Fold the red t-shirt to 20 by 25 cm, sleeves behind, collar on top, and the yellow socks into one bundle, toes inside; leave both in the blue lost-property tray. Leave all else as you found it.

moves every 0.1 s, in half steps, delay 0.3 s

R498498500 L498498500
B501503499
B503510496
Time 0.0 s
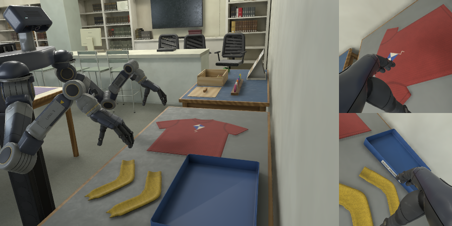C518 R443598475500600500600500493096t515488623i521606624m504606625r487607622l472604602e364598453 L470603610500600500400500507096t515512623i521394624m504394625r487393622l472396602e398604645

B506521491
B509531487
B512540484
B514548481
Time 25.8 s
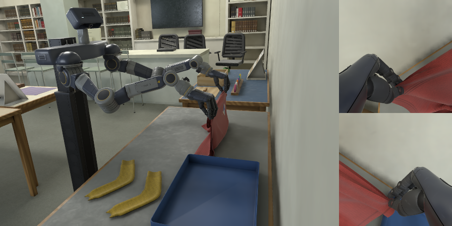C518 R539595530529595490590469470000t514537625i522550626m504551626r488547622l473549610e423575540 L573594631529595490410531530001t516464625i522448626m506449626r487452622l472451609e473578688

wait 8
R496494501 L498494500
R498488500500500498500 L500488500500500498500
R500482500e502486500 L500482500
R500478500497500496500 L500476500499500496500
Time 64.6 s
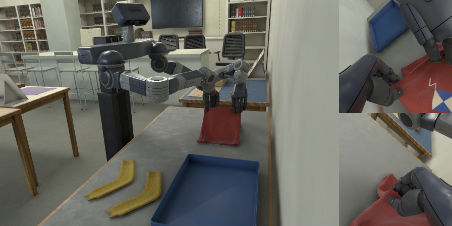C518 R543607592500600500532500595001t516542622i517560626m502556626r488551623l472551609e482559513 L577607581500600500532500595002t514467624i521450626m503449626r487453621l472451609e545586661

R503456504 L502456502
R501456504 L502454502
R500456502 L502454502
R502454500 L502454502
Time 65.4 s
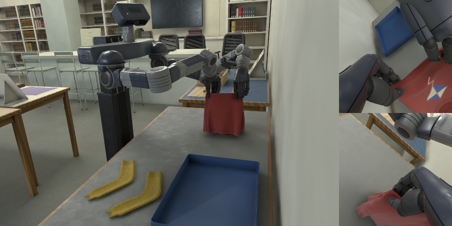C518 R545588594500600500532500595001t517542623i519559627m503555626r487550622l472550609e484549515 L579588583500600500532500595002t514467624i521450626m503449626r487453621l472451609e550576658

R500480500 L500480498
R498490500
hold
hold
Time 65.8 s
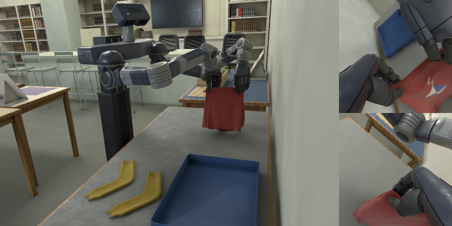C518 R546581594500600500532500595001t517542623i519559627m503555626r487550622l472550609e484545517 L580581583500600500532500595002t514467624i521450626m503449626r487453621l472451609e551571657

hold
L496498501
R496500499
hold
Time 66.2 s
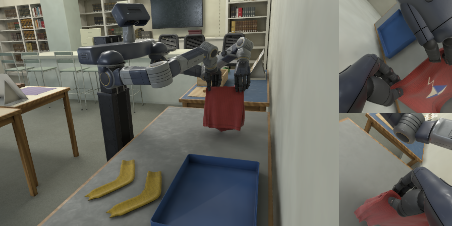C518 R546581594500600500532500595001t517542623i519559627m503555626r487550622l472550609e484544517 L580581582500600500532500595002t514467624i521450626m503449626r487453621l472451609e551570656

hold
hold
hold
hold
B501495500
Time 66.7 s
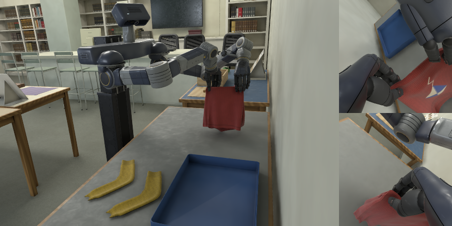C518 R546581594500600500532500595001t517542623i519559627m503555626r487550622l472550609e484545517 L580581582500600500532500595002t514467624i521450626m503449626r487453621l472451609e551570657

B504485500
R495498495 B508473500
B512462499
B514453499
B516446499
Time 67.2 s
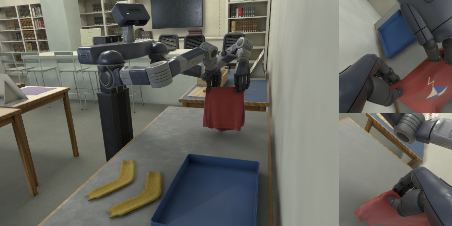C518 R545581592500600500532500595001t517542623i519559627m503555626r487550622l472550609e484545514 L579581581500600499532501595002t514467624i521450626m503449626r487453621l472451609e551570654

B518441499
B518439499
B518440499
B517444499
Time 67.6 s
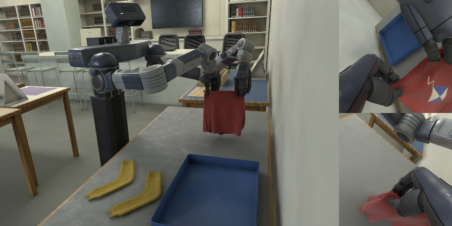C518 R541581570500600500532500595001t517542623i519559627m503555626r487550622l472550609e479545494 L575581559500600500532500595002t514467624i521450626m503449626r487453621l472451609e546570633

B515449499
B513457499
B510466499
B507478500
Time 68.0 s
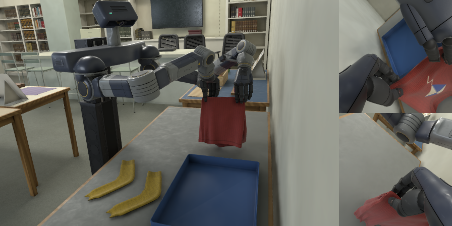C518 R534581543500600500532500595001t517542623i519559627m503555626r487550622l472550609e473545467 L569580532500600500532500595002t514467624i521450626m503449626r487453621l472451609e541570607

B503490500
hold
hold
hold
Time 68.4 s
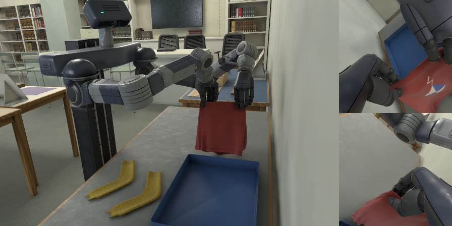C518 R531581527500600501533499595001t517542623i519559627m503555626r487550622l472550609e469545451 L565580516500600500533500595002t514467624i521450626m503449626r487453621l472451609e537570591

hold
hold
hold
hold
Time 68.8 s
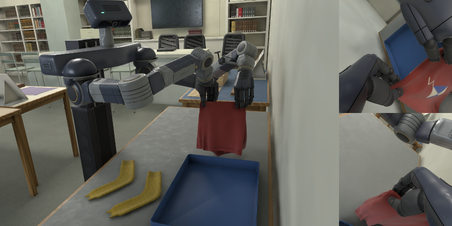C518 R531581528500600500532500595001t517541623i519559627m503555626r487550622l472550609e469544451 L565580517500600500533500595002t514467624i521450626m503449626r487453621l472451609e537570591

hold
hold
hold
R498498500 L498498500 B500499500
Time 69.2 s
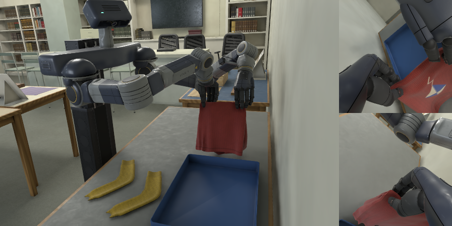C518 R531581527500600500533500595001t517542623i519559627m503555626r487550622l472550609e469545451 L565581516500600500533500595002t514467624i521450626m503449626r487453621l472451609e537570590

R499498504 L499498504 B500498500
R499498506 L499498506 B501497500
R500500508 L500498508 B501495500
R500500510 L500500510 B501494500
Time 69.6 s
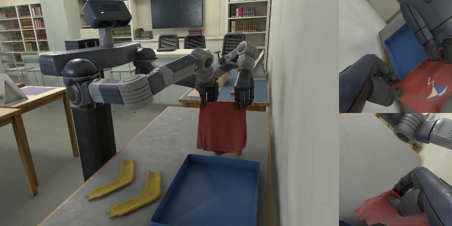C518 R531581527500600500533500595001t517542623i519559627m503555626r487550622l472550609e469545451 L565581516500600500533500595002t514467624i521450626m503449626r487453621l472451609e537570590

R500500510 L500500512 B501493500
R501498514 L501498514 B502493500
R501498516 L501498516 B502492500
R504498518 L504498518 B502490500
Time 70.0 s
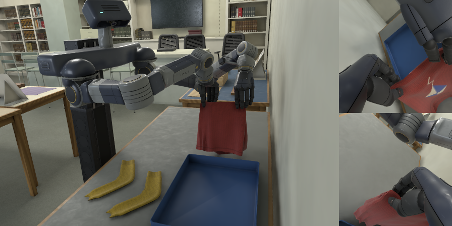C518 R531581528500600500533500595001t517541623i519559627m503555626r487550622l472550609e469545451 L565581516500600500533500595002t514467624i521450626m503449626r487453621l472451609e536570590

R504498520 L504498520 B502489500
R502498520 L502498520 B503489500
R504498522 L504498522 B503488500
R505498525 L507498523 B503487501
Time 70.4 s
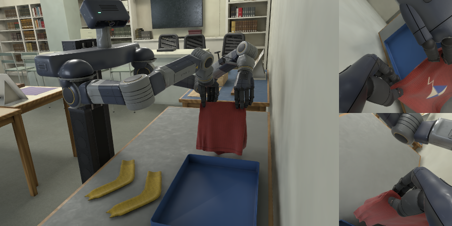C518 R531581528500600500533500595001t517541623i519559627m503555626r487550622l472550609e470544450 L565581516500600500533500595002t514467624i521450626m503449626r487453621l472451609e535571588

R505500525e510492518 L505498525 B502486501
R506498527 L503498526 B503486500
R506496527 L506498527 B503485500
R506498527 L508498527 B503485500
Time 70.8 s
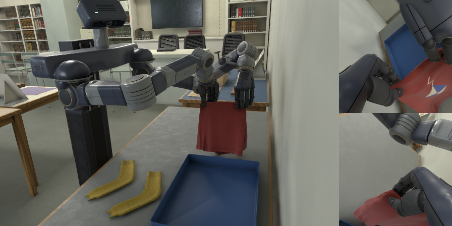C518 R531581527500600500532500595001t517541623i519559627m503555626r487550622l472550609e472544448 L565581516500600500532500595002t514467624i521450626m503449626r487453621l472451609e533571586

R506500527 L508498529 B503484500
R506500529 L507498531 B504484500
R507498531 L506498529 B503484501
R507498531 L506498529 B503483500
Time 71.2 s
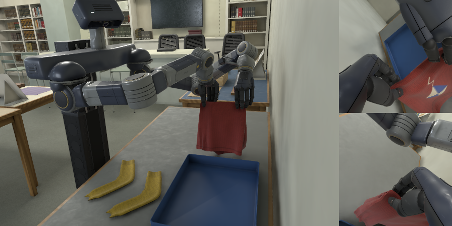C518 R531581528500600500532500595001t517541623i519559627m503555626r487550622l472550609e472543447 L565581516500600500532500595002t514467624i521450626m503449626r487453621l472451609e531572583

R507498531 L507496533e500490518 B503483500
R506498529 L506496529 B504483500
R508498529 L508498529 B504484500
R508498531e508492531 L508500529500502500500 B504484500
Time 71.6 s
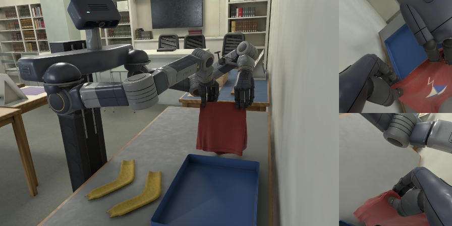C518 R531581528500600500532500595001t517541623i519559627m503555626r487550622l472550609e473543447 L565581516500600500532500595002t514467624i521450626m503449626r487453621l472451609e528572579

R508498531500502500500e508496531 L508498531 B503484501
R507498531e509498533 L507498531 B503484501
R502500530 L504498530 B503484500
R504498528 L506498527 B503484500
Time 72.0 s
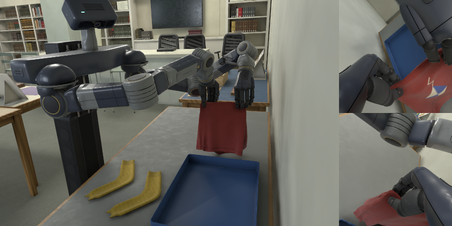C518 R531581527500600500532500595001t517541623i519559627m503555626r487550622l472550609e473542446 L565581516500600500533500594002t514467624i521450626m503449626r487453621l472451609e525571576

R507498525 L507496525 B503485500
R505498525 L505498525 B503486500
R505498525 L505498525 B503487500
R505498523 L505498523 B503487501
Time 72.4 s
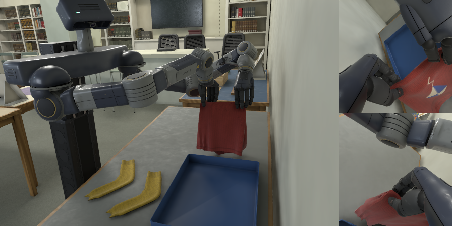C518 R531581527500600500533500594001t517541623i519559627m503555626r487550622l472550609e473542446 L565581516500600499533501594002t514467624i521450626m503449626r487453621l472451609e522570572

R504498522 L504498522 B503488501
R502498520 L504498520 B502489500
R502498518 L504498518 B502490500
R502498518 L502498518 B502490500
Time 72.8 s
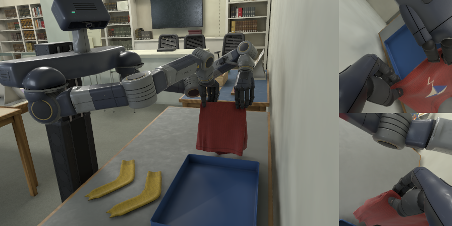C518 R531581527499600500533500594001t517541623i519559627m503555626r487550622l472550609e472542447 L565581516500600499533501594002t514467624i521450626m503449626r487453621l472451609e520570569

R501498516 L501498516 B502491500
R500500512 L500498512 B501492500
R500498510 L500498510 B501494500
R500498510 L500498510 B501495500
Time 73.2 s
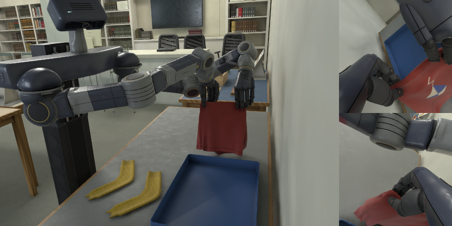C518 R531581527500600500533500595001t517541623i519559627m503555626r487550622l472550609e472543448 L565581516500600500533501594002t514467624i521450626m503449626r487453621l472451609e518569566

R500498508 L500498508 B501496500
R499500504 L499498506 B501497500
R496498503 B501498500
hold
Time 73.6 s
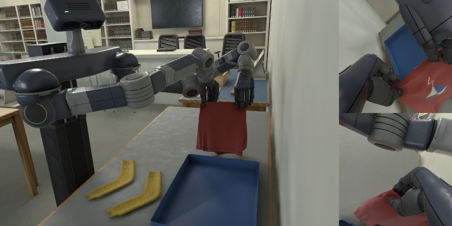C518 R531581527500600500533500594001t517541623i519559627m503555626r487550622l472550609e471543449 L565581516500600500533500594002t514467624i521450626m503449626r487453621l472451609e517568564

hold
hold
hold
hold
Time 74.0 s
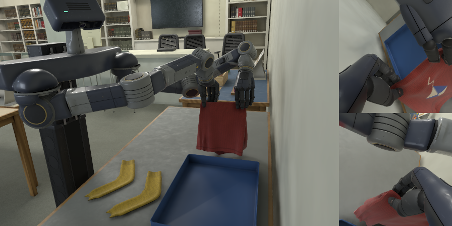C518 R531581527500600500533500594001t517541623i519559627m503555626r487550622l472550609e471543449 L565581516500600500533501594002t514467624i521450626m503449626r487453621l472451609e517568563

hold
hold
hold
hold
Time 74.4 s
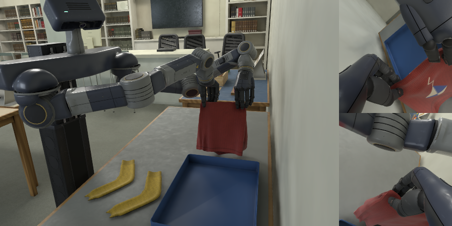C518 R531581527500600500533500594001t517541623i519559627m503555626r487550622l472550609e471543449 L565581516500600500533501594002t514467624i521450626m503449626r487453621l472451609e517568563

hold
hold
hold
R495506497 L496504499
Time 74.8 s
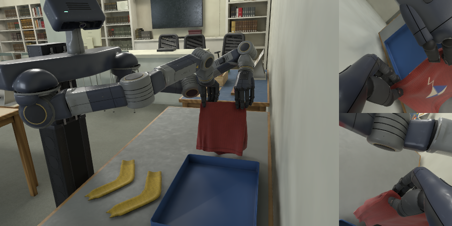C518 R531581527500600500533500594001t517541623i519559627m503555626r487550622l472550609e471543449 L565581516500600500533500594002t514467624i521450626m503449626r487453621l472451609e517568563

R495512495502500500500 L495512497502500500500e497500507
R494520493 L494522493504498499500e495500513
R494526491504500497500 L494526491504498497500e495504513
R491530488504498497500 L493528487504500497500e496502511
R490528482505498497500 L492528483505500497500e497506505
R489522478506500499500 L489524478505498497500e500508498
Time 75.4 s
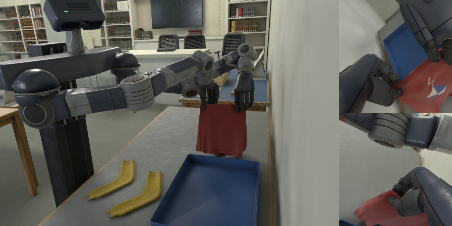C518 R531584527500600501533499595001t517542623i519559627m503555626r487550622l472550609e471545447 L565584515500600501532499595002t514467624i521450625m503449626r487453621l472451609e516569565

R488520472506500499500 L488520474506498499500
R485516468506500499500 L485514468506500499500
R484514464506500499500 L484514464505500497500
R484512462505500497500 L484512461505500497500
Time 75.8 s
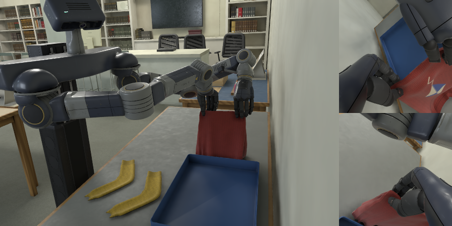C518 R530590523502600504532495595001t517542623i519559627m503555626r487550622l472550609e471549439 L564590512502600505532495595002t514467624i521450625m503449626r487453621l472451609e515570567

R483512459506500499500 L484512461506500499500
R483512459506500499500e484512450 L483512459504500499500
R483514459506500499500e482516453 L483512459504500497500
R483512459506500499500e483518457 L483512459505500497500
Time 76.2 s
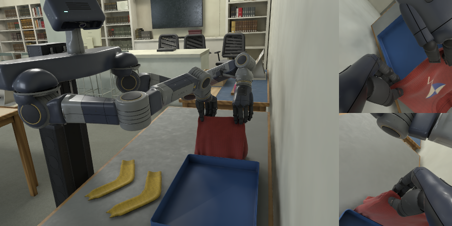C518 R528593517503600508532491594001t517542623i519559627m503555626r487550622l472550609e469553429 L562593506503600509532491594002t514467624i521450625m503449626r487453621l472451609e516572564

R484514461506500499500i500476490e481520459 L484512461505500497500
R484516462505500497500e480524461 L484514462505500497500
R484516464505500497500 L484516464505500497500
R485518466506500499500t500529485i495477490 L485518466506500499500
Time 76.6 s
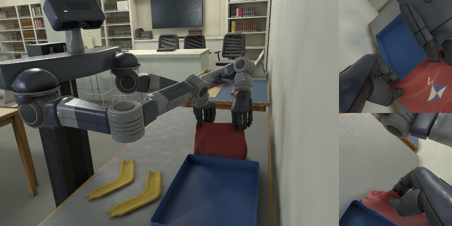C518 R525596507504599513532486594001t517542623i519560627m503555626r487550622l472550609e465557418 L559597496504599513531486594002t514467624i521450625m503449626r487453621l472451609e517574559

R485520466506500499500 L485518466506500499500
R485520466506500499500 L487520466505500497500
R485520466506500499500 L487520466505500497500
R487520466505500497500 L487520466507500496500
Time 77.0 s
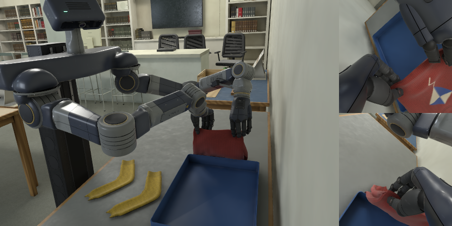C518 R522600499506598517531482593001t520541623i525559627m503555626r487550622l472550609e460562409 L556600488506598517531482593002t514467624i521450625m503449626r487453621l472451609e518575555

R485520466505500497500 L485520466508500498500
R485522466506500499500e472524475 L485520468506500499500
R487522468506500499500 L487522468505500497500
R487524468506500499500 L487522468505500497500e503498477
